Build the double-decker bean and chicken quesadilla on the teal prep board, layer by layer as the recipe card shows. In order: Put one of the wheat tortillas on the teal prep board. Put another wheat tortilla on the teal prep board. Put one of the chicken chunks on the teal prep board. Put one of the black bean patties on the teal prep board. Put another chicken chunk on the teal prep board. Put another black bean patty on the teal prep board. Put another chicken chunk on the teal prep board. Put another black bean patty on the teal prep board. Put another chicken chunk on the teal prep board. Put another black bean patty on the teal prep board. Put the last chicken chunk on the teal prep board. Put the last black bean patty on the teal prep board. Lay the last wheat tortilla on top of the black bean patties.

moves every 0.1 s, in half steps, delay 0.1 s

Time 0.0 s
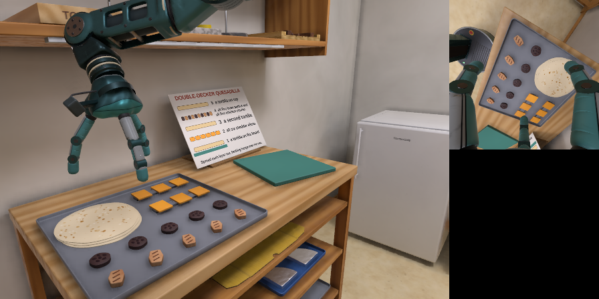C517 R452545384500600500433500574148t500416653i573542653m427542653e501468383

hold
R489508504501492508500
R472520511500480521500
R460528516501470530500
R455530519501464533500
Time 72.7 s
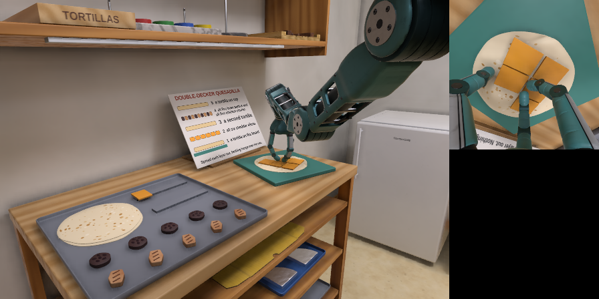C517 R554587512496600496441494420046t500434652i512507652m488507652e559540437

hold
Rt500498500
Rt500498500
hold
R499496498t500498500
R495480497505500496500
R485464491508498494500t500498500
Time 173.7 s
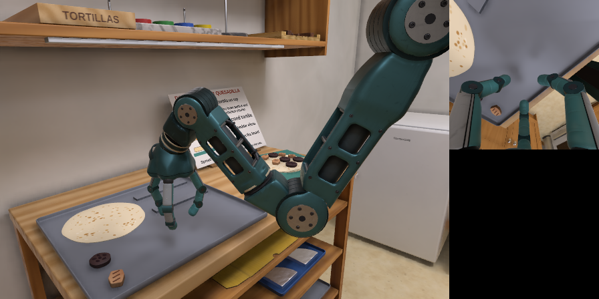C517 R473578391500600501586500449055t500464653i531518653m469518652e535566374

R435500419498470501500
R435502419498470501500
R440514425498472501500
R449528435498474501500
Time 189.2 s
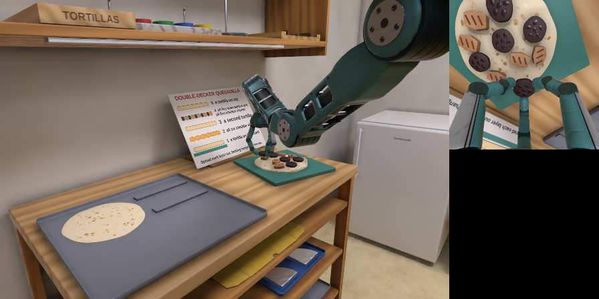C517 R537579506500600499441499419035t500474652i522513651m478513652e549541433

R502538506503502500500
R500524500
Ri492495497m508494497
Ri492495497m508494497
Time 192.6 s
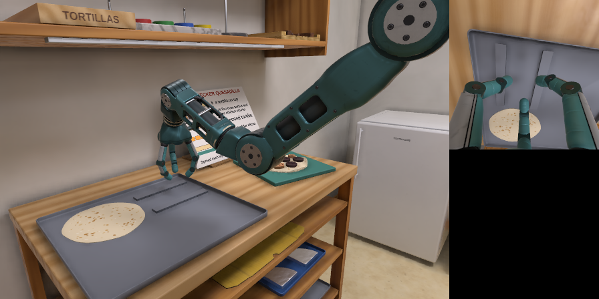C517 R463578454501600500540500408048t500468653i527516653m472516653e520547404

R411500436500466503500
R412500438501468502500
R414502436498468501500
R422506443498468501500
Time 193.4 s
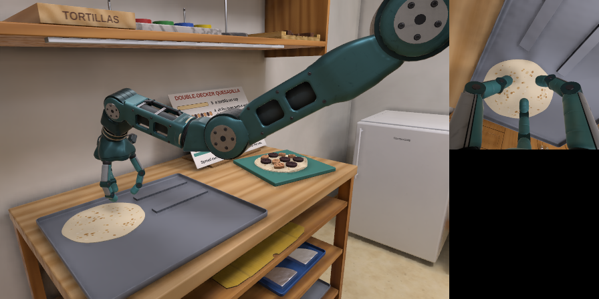C517 R431582431500600500574500432047t500468653i527516653m472516653e505535395

R501502502500500500500
hold
hold
Rt500488500i501501500m499500500
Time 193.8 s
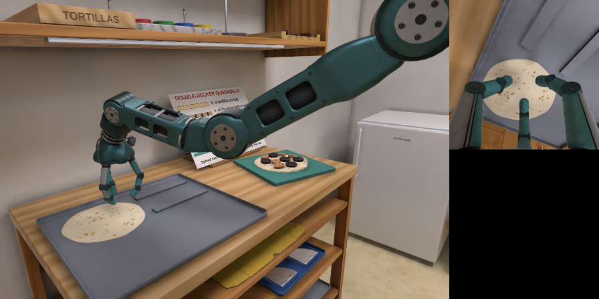C517 R431583431500600500574500433047t500468653i527516653m472516653e505535395

Rt500475502
Rt500475501
Rt500475498
Rt500478497
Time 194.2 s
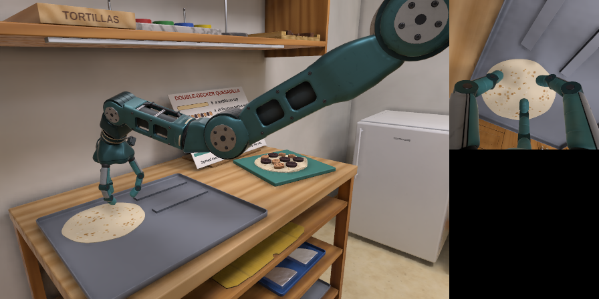C517 R431583431500600500574500433063t500446655i528516653m472516653e505535395

Rt500484498
Rt500489499
Rt500491499
Rt500491499
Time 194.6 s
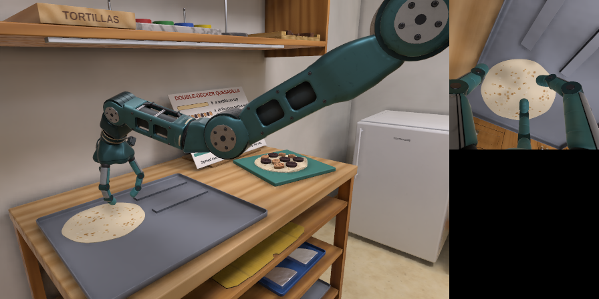C517 R431583431500600500574500433079t500423652i529516653m472516653e505535395

Rt500492498
Rt500491498
Rt500492497
R500502500t500492497
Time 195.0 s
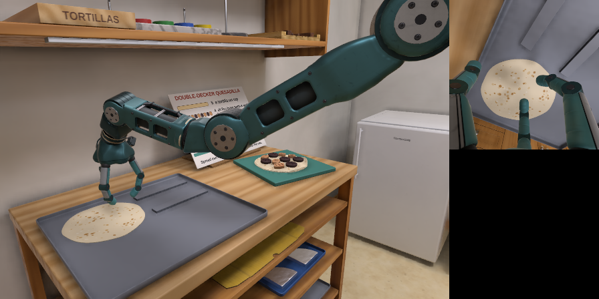C517 R431583431500600500574500433086t500411650i529516653m472516653e505535395

R501512502t500492497
R500524503t500493497
R500532503t500494497
R500532503
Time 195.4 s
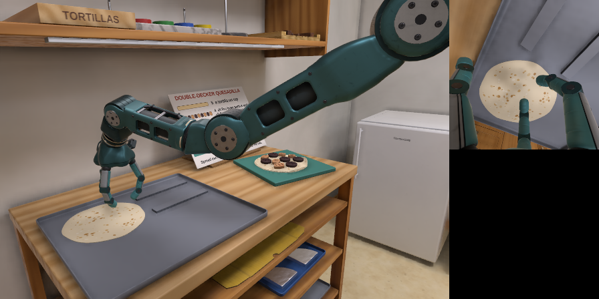C517 R431585431500600500574500433094t500401646i529516653m472516653e505535395

R501526502
R500520500
R500512500
R500504500
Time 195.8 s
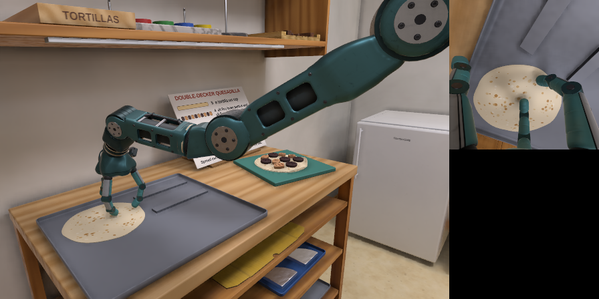C517 R431591431500600500574500433096t500397644i529516653m472516653e505536395

R500504500
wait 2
Ri493496502m507496502
hold
Ri493496502m507496502
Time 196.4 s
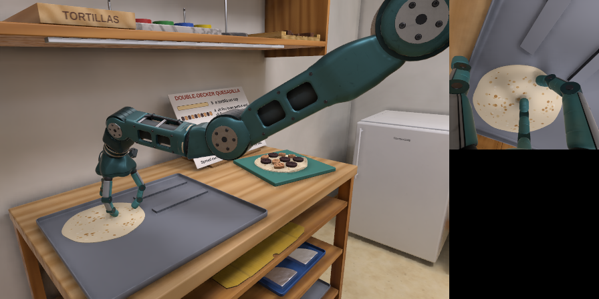C517 R431591431500600500574500433093t500397644i527516654m473516654e505536395

Ri491495500m509495500
Ri490494499m510494499
Ri489494498m511493498
Ri489494497m512493497
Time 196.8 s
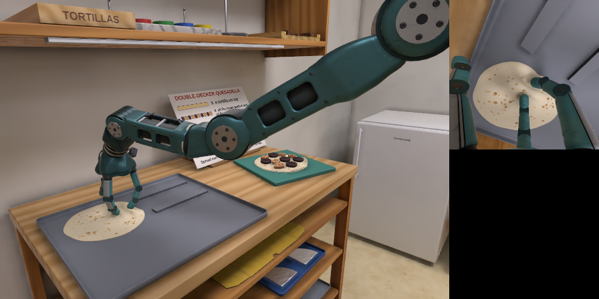C517 R431591431500600500574500433081t500397644i518510655m481511655e505535395

Ri493496498
hold
hold
hold
hold
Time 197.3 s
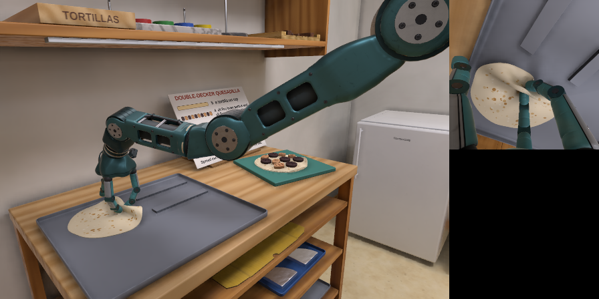C517 R431591431500600500574500433068t500397644i510506653m489506653e505536395

Ri491495494m510494494
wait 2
Rt500498498
Rt500495496
Rt500496497
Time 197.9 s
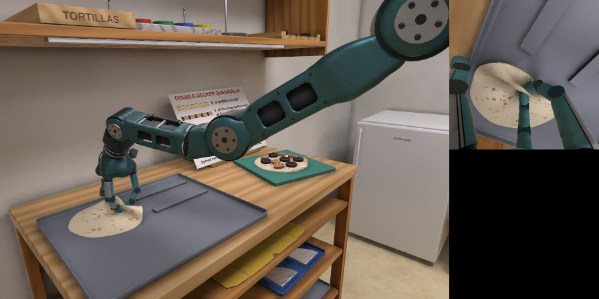C517 R431592431500600500574500433067t500396643i509505651m491505652e505536395

Rt500501501
Rt500504503
hold
hold
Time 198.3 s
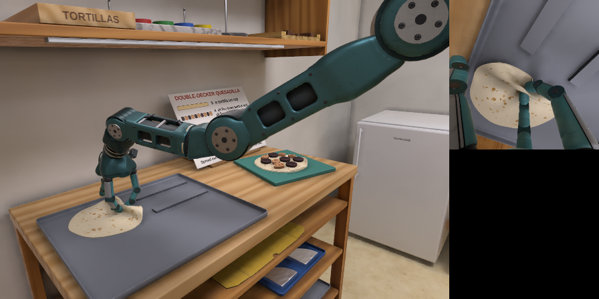C517 R431592431500600500574500433067t500396643i509505651m491505652e505536395

R496484495503500497500
R492466491508500494500
R486444486511500491500
R482432478512500490500
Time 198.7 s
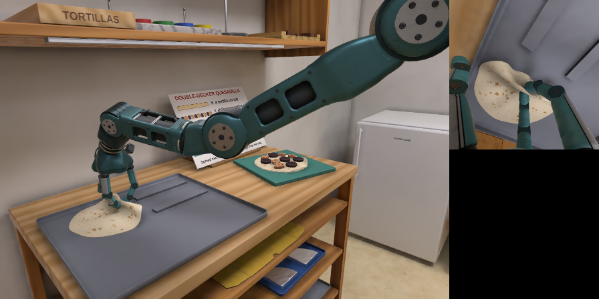C517 R430587430503600504574500432066t500397643i509505651m491505652e504534394

R478426474514500489500
R479430471511500488500
R485432466508500491500
R497434461506500495500
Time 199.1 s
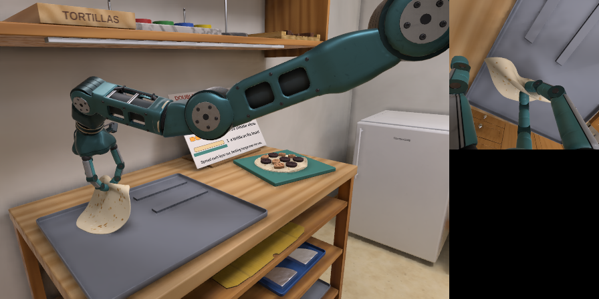C517 R426571425511599512574500433066t500397643i509505651m491505652e496524390

R511438457502500499500
R527444457495500504500
R534448466489500509500
R535450476483500514500
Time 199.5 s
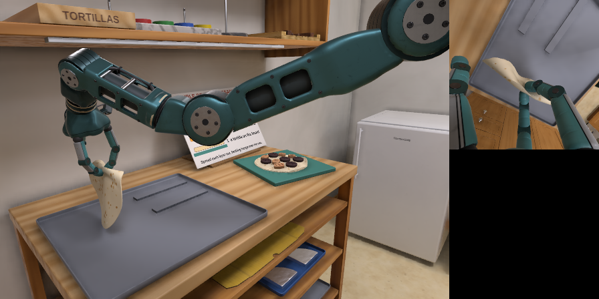C517 R429558415509599512574501433066t500397644i509505651m491505652e496525385

R530458489482500512500
R522468498485500510500
R511484501491500505500
R503496500
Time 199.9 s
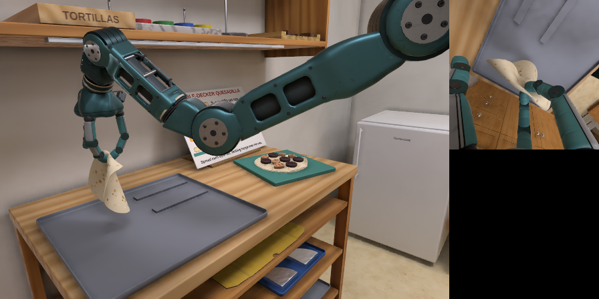C517 R434550413500600501574501433066t500397644i509505651m491505652e499530387

hold
hold
hold
hold
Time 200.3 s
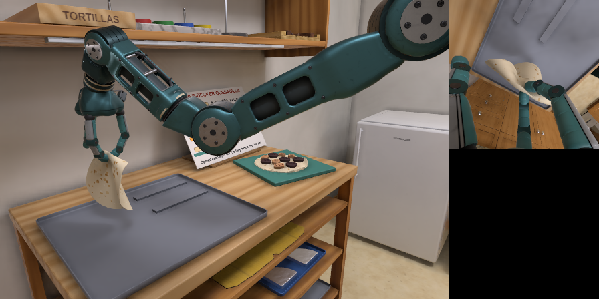C517 R434550412500600500574500432066t500397644i509505651m491505652e499530387

hold
hold
hold
hold
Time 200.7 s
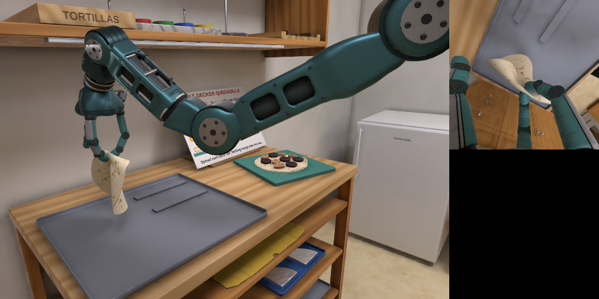C517 R434550413500600500574500432066t500397644i509505651m491505652e499530387

R517500517498504501500
R533500537497508503500
R551500559498510504500
R564502574498514504500
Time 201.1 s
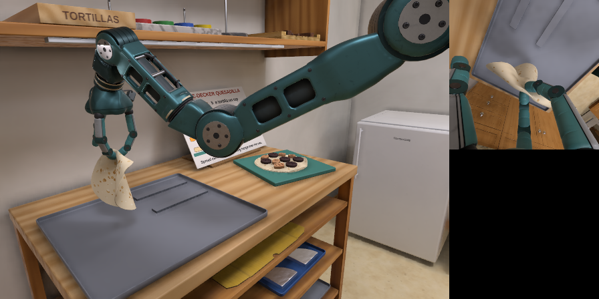C517 R439550418499600499571500430066t500397644i509505651m491505652e501532390

R571502579497516503500
R572502581497516503500
R572502581498516504500
R571502579498516504500
